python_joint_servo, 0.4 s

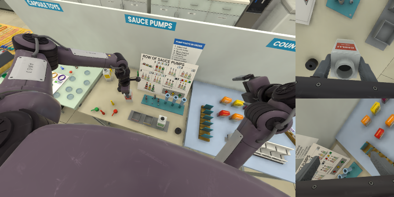R joints 6 -2 9 135 18 -102 23, 493 -289 1192, 64 0 -77, -58 -65 -49, 110. L joints 86 48 -120 88 -57 -2 61, 479 290 923, 1 0 -100, -94 -34 -1, 53. Torso joints 886. Base. Camera 119 22 1580, 47 15 -87, 31 -95 0
right.servo_j([0.109, -0.030, 0.154, 2.354, 0.314, -1.773, 0.406])
right.gripper.move(0.110)
left.servo_j([1.504, 0.835, -2.089, 1.544, -0.998, -0.041, 1.058])
left.gripper.move(0.053)
torso.move(0.886)
base.move(0.000, 0.000, 0.000)

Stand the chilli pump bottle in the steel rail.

right.servo_j([0.110, -0.030, 0.154, 2.353, 0.314, -1.773, 0.407])
left.servo_j([1.515, 0.849, -2.096, 1.854, -1.029, -0.193, 1.078])
left.gripper.move(0.049)
